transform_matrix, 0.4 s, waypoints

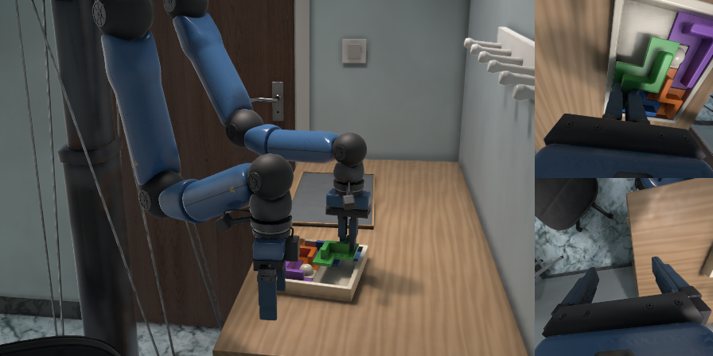R 399 -446 134, 0 0 -100, 0 100 0, 94. L 514 -63 77, 0 0 -100, -99 14 0, 12. Base. Camera 560 -1437 682, -16 94 -31, 99 16 -2
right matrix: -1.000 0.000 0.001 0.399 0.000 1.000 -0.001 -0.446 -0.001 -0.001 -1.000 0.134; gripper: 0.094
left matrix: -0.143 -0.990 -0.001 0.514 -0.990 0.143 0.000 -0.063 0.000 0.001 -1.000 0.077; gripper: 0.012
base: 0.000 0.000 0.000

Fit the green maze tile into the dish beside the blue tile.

right matrix: -1.000 0.000 0.002 0.399 0.000 1.000 -0.001 -0.446 -0.002 -0.001 -1.000 0.135
left matrix: -0.144 -0.990 -0.003 0.514 -0.990 0.144 0.004 -0.063 -0.004 0.004 -1.000 0.065; gripper: 0.000
